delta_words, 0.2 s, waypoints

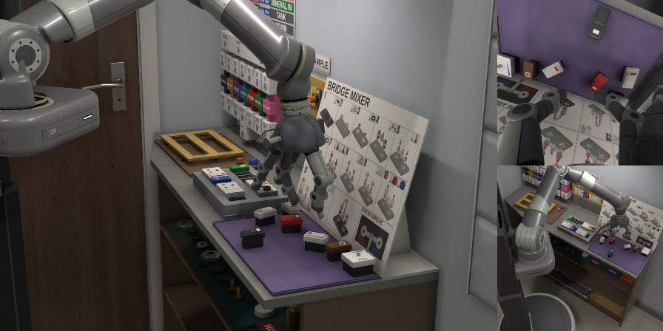R 112 542 1507, 12 99 -3, -59 10 80, 49, tips 0 -37 176, 30 125 157, 0 35 178, -30 122 159. Base. Camera 633, 0 30 95, 100 0 0

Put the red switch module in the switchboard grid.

R left 6 up 7 away 6 tipaway 1 ccw 19 tipleft 3 open 7t500496500i500501500m500503500r500503497 B500500500
